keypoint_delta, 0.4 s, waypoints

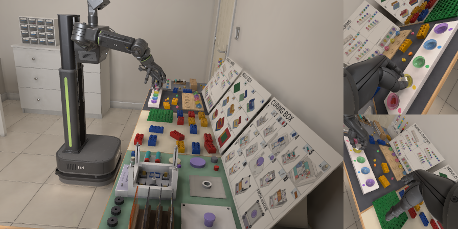R -66 348 1352, 0 100 0, 88 0 47, 81, tips 13 -10 103, 18 89 104, 3 90 105, -11 90 102, -24 88 86. L -60 470 1626, 0 100 -1, -93 0 38, 5, tips 13 -26 104, 13 -51 105, 6 -36 60, -8 -34 54, -18 -33 48. Base. Camera 515, 3 36 93, 100 -8 0

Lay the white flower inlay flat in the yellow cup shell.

R500500500500500500500500500t500500500 L500500500504501498496501502t500501500i500501500m500500500r500500500l500500500 B500500500
